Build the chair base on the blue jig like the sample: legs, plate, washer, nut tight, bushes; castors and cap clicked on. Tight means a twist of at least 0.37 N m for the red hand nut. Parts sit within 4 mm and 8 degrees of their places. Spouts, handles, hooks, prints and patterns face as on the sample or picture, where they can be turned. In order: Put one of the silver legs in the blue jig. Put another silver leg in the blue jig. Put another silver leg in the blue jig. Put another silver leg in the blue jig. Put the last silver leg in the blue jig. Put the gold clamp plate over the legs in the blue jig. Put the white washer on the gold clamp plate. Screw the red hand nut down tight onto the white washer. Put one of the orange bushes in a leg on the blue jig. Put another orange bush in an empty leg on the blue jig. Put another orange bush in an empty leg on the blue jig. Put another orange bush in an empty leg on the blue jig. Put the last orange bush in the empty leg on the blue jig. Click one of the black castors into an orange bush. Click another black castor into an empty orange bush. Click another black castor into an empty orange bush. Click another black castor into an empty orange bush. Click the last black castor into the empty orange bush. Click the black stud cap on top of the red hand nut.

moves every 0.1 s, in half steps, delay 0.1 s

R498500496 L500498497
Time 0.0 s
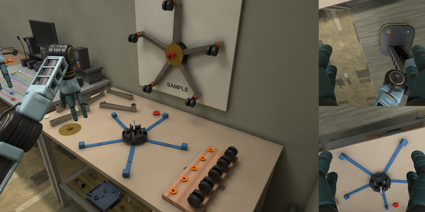C528 R414604442500600500437500578112t519434631i519566631m481566631r481434631e402585375 L330585473500600500563500422112t519566631i519434631m481434631r481566631e272568439

R498494496e499496501 L500494497
R500482497e499484501 L500482497e501484501
R501464496e499468501 L498464496e500466500
R501448496e492456506 L498448496e503452500
R498434496e479450511 L500434494e507444501
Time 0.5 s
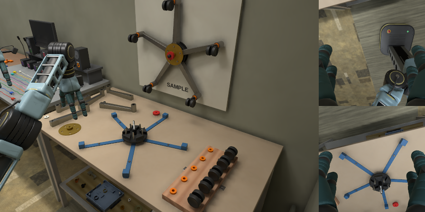C528 R414600442500600500437500578112t519434631i519566631m481566631r481434631e402580375 L330582473500600500563500422112t519566631i519434631m481434631r481566631e273564439

R498434496e483448509 L501434496e507442501
R497438497e492446506 L500438497e504442501
R500444497e499446501 L500442497e501444501
R500444497e501446501 L500442497e501444501
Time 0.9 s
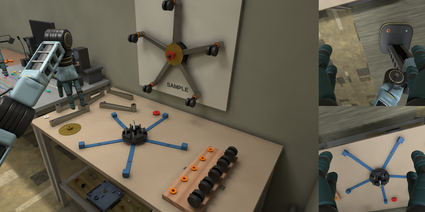C528 R413589442500600500437500578112t519434631i519566631m481566631r481434631e400570376 L330571473500600500563500422112t519566631i519434631m481434631r481566631e273554439

R501446496e506446500 L500446497e499444501
R498456496e519444491 L500456497e496448502
R498472496e518462492 L498472496e496466502
hold
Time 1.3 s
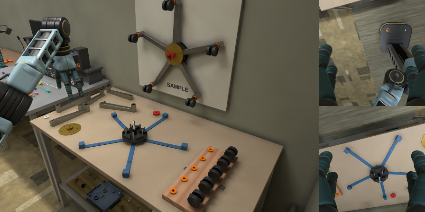C528 R414581442500600500437500578112t519434631i519566631m481566631r481434631e402561375 L330562473500600500563500422112t519566631i519434631m481434631r481566631e272545439

hold
hold
hold
B501502496
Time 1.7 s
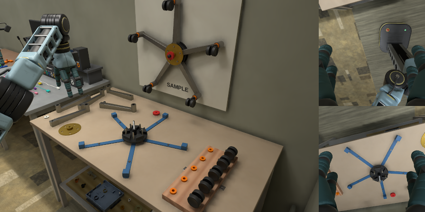C528 R414580442500600500437500578112t519434631i519566631m481566631r481434631e402561375 L330562473500600500563500422112t519566631i519434631m481434631r481566631e272544439

B504506488
B508512477
L501500501 B512518465
B515524454
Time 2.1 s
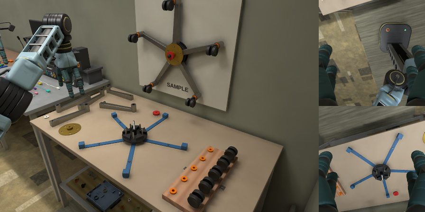C528 R418580441500600500442500582112t519434631i519566631m481566631r481434631e402561376 L336561477500600500558500418112t519566631i519434631m481434631r481566631e277544448

B518528445
B521532437
B524535431
B527538425
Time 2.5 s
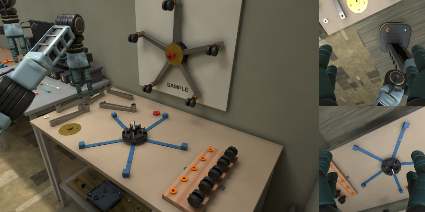C528 R430580439500600500458500591112t519434631i519566631m481566631r481434631e403561378 L356561490500600500542500409112t519566631i519434631m481434631r481566631e292544471

B528539421
B529540419
B529541419
R498498493 B528540420
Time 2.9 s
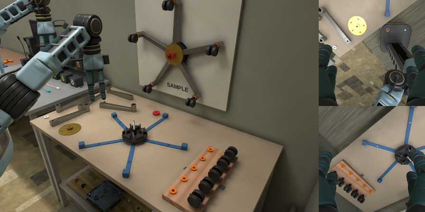C528 R445580434500600500480500598112t519434631i519566631m481566631r481434631e405561380 L385561500500600500520500402112t519566631i519434631m481434631r481566631e319544496

B526538423
B525536427
B523534433
B520530441
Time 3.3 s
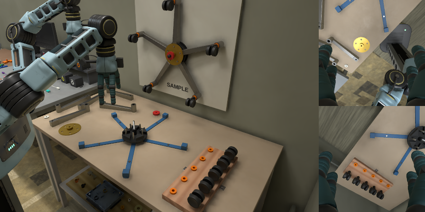C528 R458580426500600500501500600112t519434631i519566631m481566631r481434631e406561381 L413561503500600500498500400112t519566631i519434631m481434631r481566631e347544514

B517525450
B514520460
B510515471
B505509482
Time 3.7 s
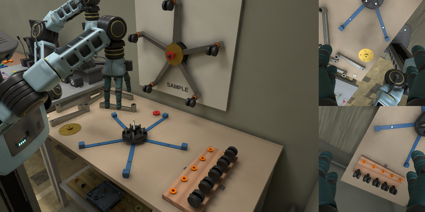C528 R464580420500600500514500599112t519434631i519566631m481566631r481434631e408560382 L430561502500600500486500401112t519566631i519434631m481434631r481566631e365544521

B502504493
hold
hold
hold
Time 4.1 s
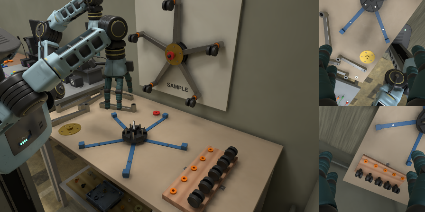C528 R464579419500600500515500599112t519434631i519566631m481566631r481434631e408561382 L430561502500600500485500401112t519566631i519434631m481434631r481566631e367544522

hold
hold
hold
hold
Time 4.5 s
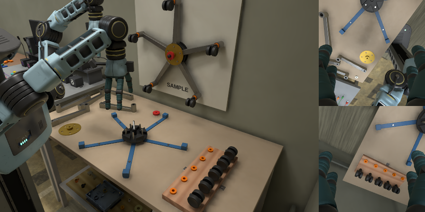C528 R465580419500600500515500599112t519434631i519566631m481566631r481434631e408561383 L431561502500600500485500401112t519566631i519434631m481434631r481566631e367544522

L486510509500498500500t500493500i500507500m500507500r500493500
L478522524500494500500t500488500i500512500m500512500r500488500
L461544546500490503500t500489500i500512500m500512500r500488500
L448562563499486504500t500489500i500511500m500511500r500489500
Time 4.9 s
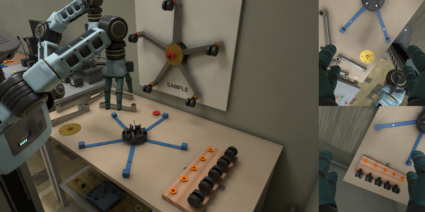C528 R465580419500600500515500599112t519434631i519566631m481566631r481434631e408561383 L429564505500600500487500401098t519557631i519442631m481442631r481558631e365546523

L437576575499482504500t500489500i500511500m500511500r500489500e440566557
L435582581499480504500t500489500i500511500m500511500r500489500e435570551
L433584583500478506500t500489500i500511500m500511500r500489500e430570539
L433584583502478507500t500489500i500511500m500511500r500489500e429568527
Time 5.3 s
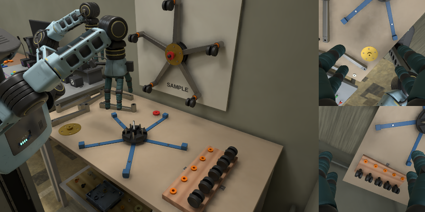C528 R464580420500600500515500599112t519434631i519566631m481566631r481434631e408561383 L418579520498600498499498400069t519542631i519456631m481457631r481543631e352559535

L432584584500476508500t500489500i500511500m500511500r500489500e430566515
L433584585500476508500t500489500i500511500m500511500r500489500e432562506
L432584587500474508500t500495500i500510500m500510500r500490500e433556496
L432584587502474507500t500496500i500505500m500505500r500495500
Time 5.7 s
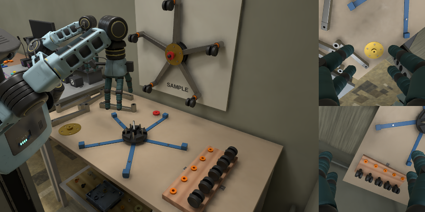C528 R464580419500600500515500599112t519434631i519566631m481566631r481434631e408561383 L407593535494600497513498401044t519529631i519469632m481469632r481531632e341570536

L432582587503472508500t500496499i500505499m500505499r500495499
L433582585503472508500t500488497i500515496m500515496r500485496
L433582588503470508500t500499500i500502500m500502500r500498500
L433584588505470510500t500503501e467548495
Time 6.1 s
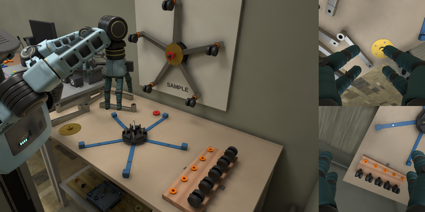C528 R464580419500600500515500599112t519434631i519566631m481566631r481434631e408561383 L396608550490599495529499404027t519522630i519479630m481479630r481521630e331578534

L432584590505468510500e473562503
L431584588505468510500e480568507
L431582588505468510500r500502500e486566506
L431582588505468510500i500499500m500499500e487564505
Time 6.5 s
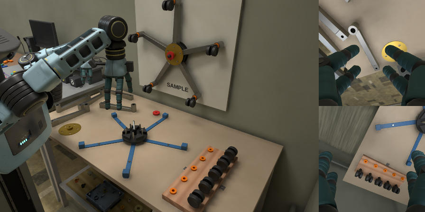C528 R464580419500600500515500599112t519434631i519566631m481566631r481434631e408561383 L385623565486599494547502412037t519527631i519474631m481474631r481526631e327589534

L429582587506468511500e493554505
L429582587506468511500e497536503
Re500504506 L428584586506468511500
L425582586506470511500e504488501
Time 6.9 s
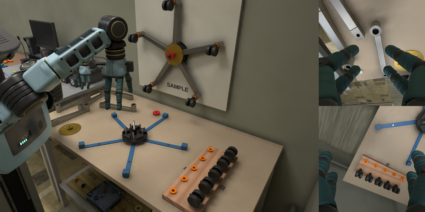C528 R464580419500600500515500599112t519434631i519566631m481566631r481434631e408561383 L374637580481598493562506422038t519527631i519473631m481473631r481527631e326596535

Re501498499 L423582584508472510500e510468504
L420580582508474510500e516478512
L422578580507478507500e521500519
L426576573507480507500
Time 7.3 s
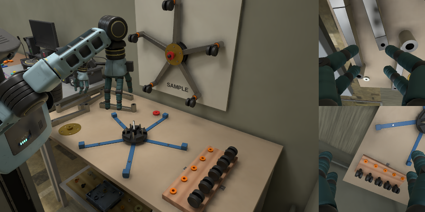C528 R464580419500600500515500599112t519434631i519566631m481566631r481434631e408561382 L362651594477597491573511432038t519527631i519473631m481473631r481527631e329593537

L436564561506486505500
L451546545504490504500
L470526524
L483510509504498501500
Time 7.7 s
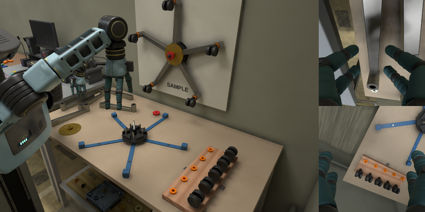C528 R464580420500600500515500599112t519434631i519566631m481566631r481434631e408561382 L353661603476597491577514438038t519527631i519473631m481473631r481527631e332596540

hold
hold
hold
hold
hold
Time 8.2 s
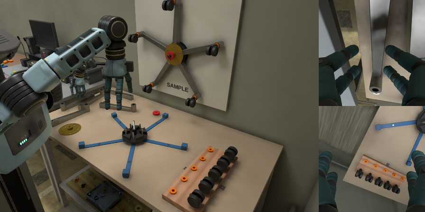C528 R464580419500600500515500599112t519434631i519566631m481566631r481434631e408561382 L353661603475597493577515438038t519527631i519473631m481473631r481527631e332596540

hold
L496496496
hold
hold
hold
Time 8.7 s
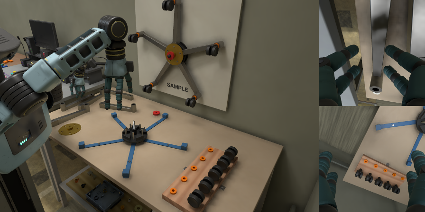C528 R464580419500600500515500599112t519434631i519566631m481566631r481434631e408561382 L352661603475597493577515438038t519527631i519473631m481473631r481527631e332596539

hold
L498498490491498495500
L495498482485496489500
L489500476481496485500
L486500477481496485500
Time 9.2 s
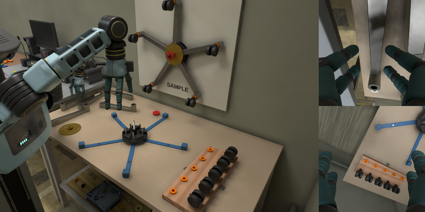C528 R464580419500600500515500599112t519434631i519566631m481566631r481434631e408561382 L352661601480597486578507438038t519527631i519473631m481473631r481527631e331597539

L489500482485498489500
L494500489
hold
hold
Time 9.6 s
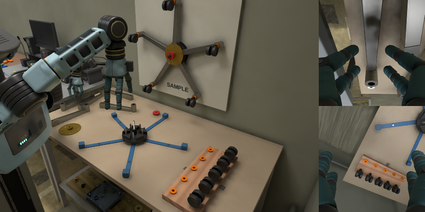C528 R464580419500600500515500599112t519434631i519566631m481566631r481434631e408561382 L351661599484597479579500439038t519527631i519473631m481473631r481527631e331598539

hold
L497512497
L497526497
L497546497
L499554499
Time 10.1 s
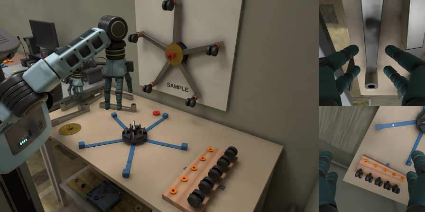C528 R464580419500600500515500599112t519434631i519566631m481566631r481434631e408561382 L351665599484597479579500439038t519527631i519473631m481473631r481527631e331599539

L499552499e507528507
L499540499t500495500i500505500m500505500r500495500e504524501
L499526499
Lt500494500i500506500m500506500r500495500
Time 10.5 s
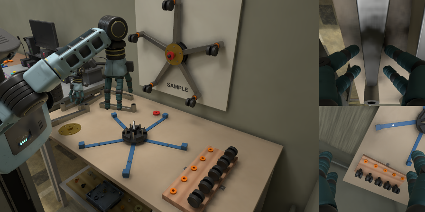C528 R464580419500600500515500599112t519434631i519566631m481566631r481434631e408561383 L351673599484597479579500439033t519524631i519475631m481475631r481525631e332603540

L500504497t500494500i500506500m500506500r500495500
Lt500494500i500506500m500506500r500495500
Lt500499500i500506500m500506500r500495500
Li500501500m500501500r500495500
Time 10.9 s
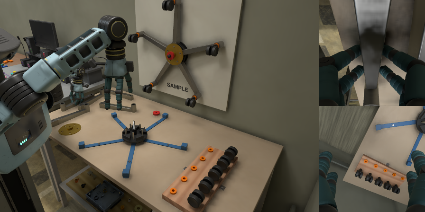C528 R464580419500600500515500599112t519434631i519566631m481566631r481434631e408561382 L351674599484597479579500439023t519520632i519481632m481481632r481519632e332604540

Lt500492497i500510496m500510496r500492497
Lt500479492i500527487m500527487r500474488
L499488499t500470484i500541474m500541474r500460474
L499468499t500468482i500544469m500544469r500457470
L506442497
L519416491500504500500
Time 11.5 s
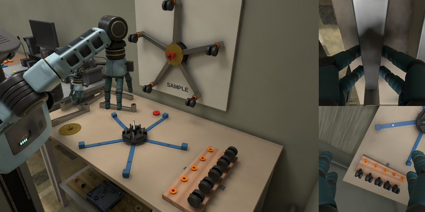C528 R464580420500600500515500599112t519434631i519566631m481566631r481434631e408561382 L351670599484597479579500439019t519517630i519482631m481483631r481517631e332602540

L543406480500508500500
L570408464501512499500e501448496
L592426446501516499500
L603446428501518499500
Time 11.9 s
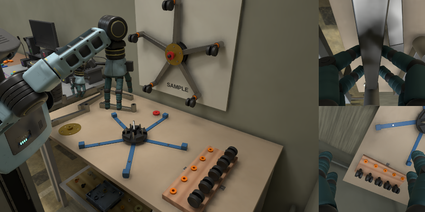C528 R464580419500600500515500599112t519434631i519566631m481566631r481434631e408561383 L361656594483597481575500434019t519517630i519482631m481483631r481517631e331593539

L605464414500520500500
L602474403500520497500
L597480393500518497500e500498500
L592482389500518497500
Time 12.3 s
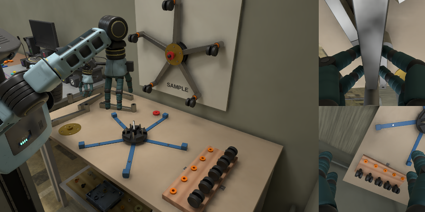C528 R465580419500600500515500599112t519434631i519566631m481566631r481434631e408561383 L379651579481597484567501426019t519517630i519482631m481483631r481517631e331590538

L586484384499518499500
L582486383499518499500
L578488379499518499500
L573490375499518499500e529506521
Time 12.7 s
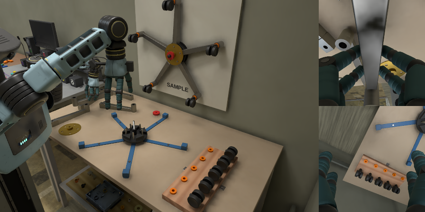C528 R465580419500600500515500599112t519434631i519566631m481566631r481434631e408561382 L393649559479597486558501419019t519517630i519482631m481483631r481517631e333589539

L570490372499518499500e535510527
L566492371499518499500e547512532
L562492370499518499500e560512535
L559494367499518499500
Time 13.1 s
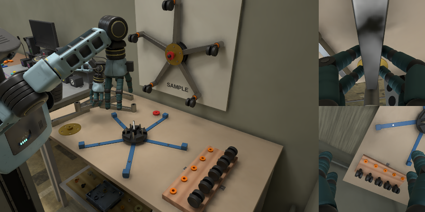C528 R464580419500600500515500599112t519434631i519566631m481566631r481434631e408561382 L405648538477597489549501413019t519517630i519482631m481483631r481517631e341591544

L554494366497516497500
L553496364497516497500
L549498363499516499500t500470483i500544468m500544468
L546502360499518499500
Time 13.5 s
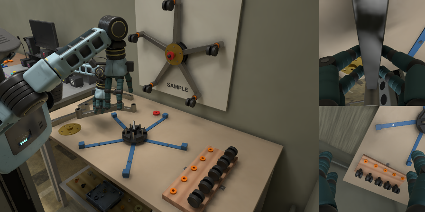C528 R464580419500600500515500599112t519434631i519566631m481566631r481434631e408561382 L414648515476597491540501408019t519517630i519482631m481483631r481517631e357593551

L540506361497518500500
L534510364497518500500
L528514383497514500500
L518520409499510499500
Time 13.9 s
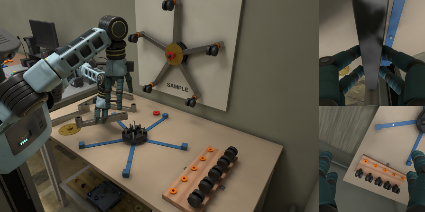C528 R465580419500600500515500599112t519434631i519566631m481566631r481434631e408561382 L420650493474596493530501405019t519517630i519482631m481483631r481517631e382599552

L511518440497506497500
L504512469
L501502487
hold
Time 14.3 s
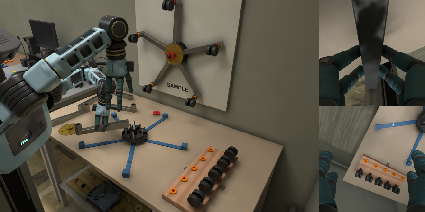C528 R465580419500600500515500599112t519434631i519566631m481566631r481434631e408561382 L422653486475596493528500404019t519517630i519482631m481483631r481517631e390602551

hold
hold
L498504496503502500500
L497510494504504498500
L496514496
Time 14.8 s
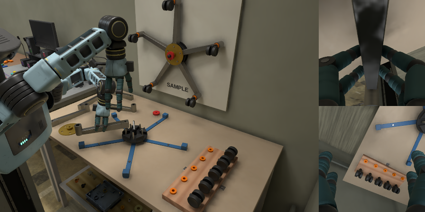C528 R465580419500600500515500599112t519434631i519566631m481566631r481434631e408561382 L422654485475597493527500404019t519517630i519482631m481483631r481517631e391602550

L497514497
L499516499501500499500
L499516499
L499510499
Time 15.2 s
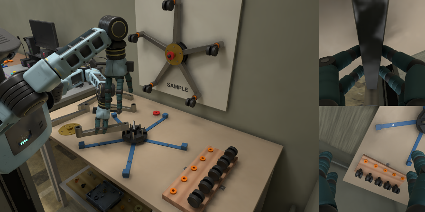C528 R465580419500600500515500599112t519434631i519566631m481566631r481434631e408561382 L422657485475597495526501403019t519517630i519482631m481483631r481517631e391603550

L499504499
hold
hold
hold
